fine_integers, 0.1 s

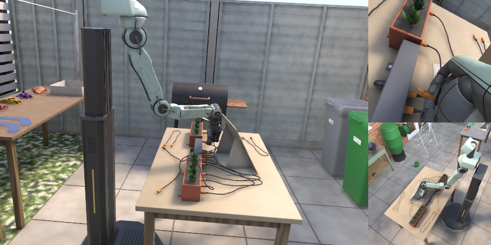R 527 238 81, -16 -24 -96, 31 91 -28, 1, tips 23 41 129, 25 68 130, 8 54 76, -13 52 67. Base. Camera 420 -1628 803, -3 95 -30, 100 5 5
52680,23826,8058,-5097,-29571,3991,127,2301,4087,12851,2515,6825,13013,847,5422,7614,-1341,5188,6715,0,0,0

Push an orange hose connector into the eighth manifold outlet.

52832,26886,5141,-2063,-30457,4152,25,2433,4910,12467,2637,6050,12572,849,5429,7614,-1339,5195,6717,1,0,0
